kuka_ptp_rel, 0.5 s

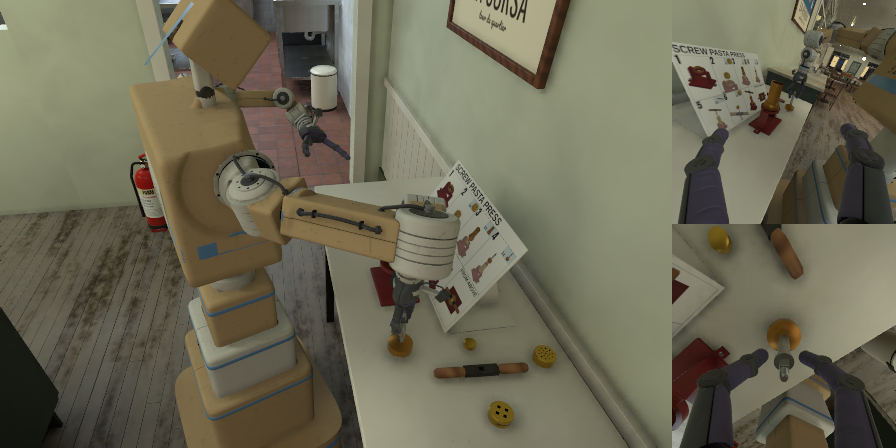R joints 106 61 -125 122 -67 -5 -63, 300 -376 109, 0 0 -100, -86 -51 0, 35, tips 0 -26 146, 0 25 146. L joints 47 57 -51 91 -51 49 146, 386 179 256, -2 -98 -18, -94 -4 33, 126, tips 0 75 146, 0 -74 147. Torso joints 495. Base. Camera -142 -889 886, 37 71 -60, 89 -46 0

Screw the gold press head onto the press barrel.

R: PTP_REL {A1 -0.97, A2 -0.14, A3 -0.22, A4 -0.54, A5 0.79, A6 -0.69, A7 -0.46}
R: GRIP(25.5)
R: SET_thumb({thumb_x 0.0, thumb_y 5.5, thumb_z 0.4})
R: SET_index({index_x 0.0, index_y -5.0, index_z -0.1})
L: PTP_REL {A1 -0.02, A2 -0.03, A3 -0.06, A4 -0.06, A5 0.01, A6 0.01, A7 -0.08}
